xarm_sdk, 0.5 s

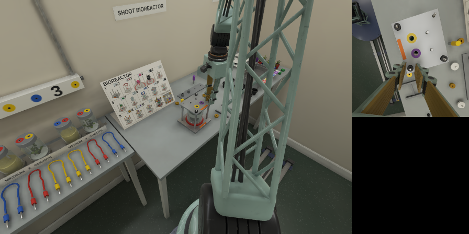R 456 -479 176, -1 0 -100, 93 -36 -1, 27. Base. Camera 41 155 738, 54 -48 -69, -67 -74 0
arm.set_servo_cartesian([455.8, -479.5, 175.9, -179.7, 0.0, 68.7])
arm.set_gripper_position(131)
base.move(0.0, 0.0, 0.0)

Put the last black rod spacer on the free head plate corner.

arm.set_servo_cartesian([459.5, -524.4, 208.1, -179.9, 0.2, 69.2])
arm.set_gripper_position(136)
base.move(0.0, 0.1, 0.0)
